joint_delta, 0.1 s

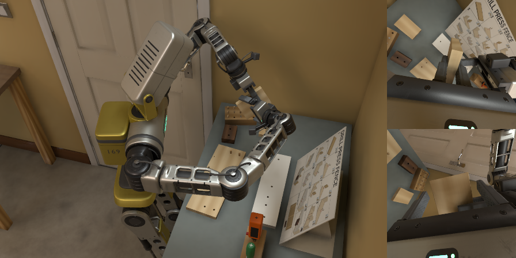R joints 93 14 -89 71 -23 69 171, 415 114 354, -50 78 -39, -51 11 86, 104. L joints 114 49 -84 120 -91 88 91, 437 147 383, 51 -10 -86, 24 -94 25, 18. Torso joints 468. Base. Camera 302 -1019 1445, -6 69 -73, 100 4 -5

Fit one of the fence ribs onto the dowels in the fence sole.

R536518464466551544467500 L498523501520501499497482 B500500500
